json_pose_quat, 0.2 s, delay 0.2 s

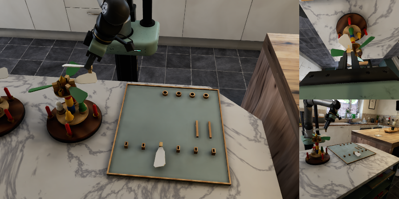R 621 20 1145, 1 -49 -87, 100 2 0, 11. Base. Camera 1302 287 1699, -69 -6 -72, -9 100 0
{"arm": {"position": [0.621, 0.020, 1.145], "rotation": [0.183, 0.677, 0.690, -0.178], "gripper": 0.011}, "base": [0.000, 0.000, 0.000]}

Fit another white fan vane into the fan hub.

{"arm": {"position": [0.617, -0.048, 1.147], "rotation": [0.157, 0.774, 0.578, -0.206], "gripper": 0.000}}
